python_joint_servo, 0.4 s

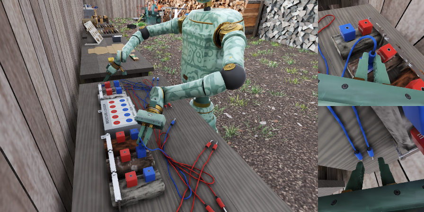R joints 81 41 -102 83 58 -65 -68, 622 -295 64, 58 -17 -80, 44 89 13, 30. L joints 70 57 -93 95 42 -92 135, 560 467 106, 56 63 -54, 74 -67 0, 12. Torso joints 383. Base. Camera 675 979 578, -29 -81 -51, -94 33 0
right.servo_j([1.407, 0.715, -1.786, 1.449, 1.019, -1.129, -1.189])
right.gripper.move(0.030)
left.servo_j([1.229, 1.002, -1.617, 1.652, 0.733, -1.611, 2.360])
left.gripper.move(0.012)
torso.move(0.383)
base.move(0.000, 0.000, 0.000)

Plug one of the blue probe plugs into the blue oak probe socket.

right.servo_j([1.402, 0.698, -1.785, 1.413, 1.020, -1.107, -1.213])
left.servo_j([1.226, 0.997, -1.620, 1.633, 0.750, -1.574, 2.336])
left.gripper.move(0.000)
torso.move(0.382)
